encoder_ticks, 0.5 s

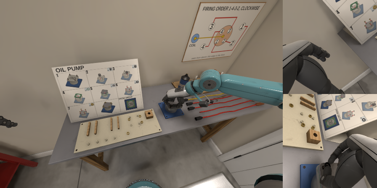R joints 78 76 -77 122 85 -49 -6, 447 -257 69, 0 0 -100, 64 77 0, 3, tips 18 33 107, 18 58 108, 7 45 63. L joints 50 111 -45 134 76 -46 40, 398 410 151, 0 0 -100, -100 0 0, 96, tips 15 12 123, 21 -106 124, 4 -106 125. Torso joints 253. Base. Head -14 44. Camera 169 -20 481, 69 -18 -70, -25 -97 0
2935,2910,1171,3432,3015,1494,1974,3,18,33,107,18,58,108,7,45,63,2621,3307,1537,3568,2917,1520,2504,96,15,12,123,21,-106,124,4,-106,125,253,0,0,2048,1886,2553

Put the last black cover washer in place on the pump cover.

2919,2907,1163,3428,2999,1511,1974,0,18,36,105,19,53,105,7,45,63,2621,3308,1537,3568,2917,1520,2504,96,15,12,123,21,-106,124,4,-106,125,253,0,0,2048,1886,2554
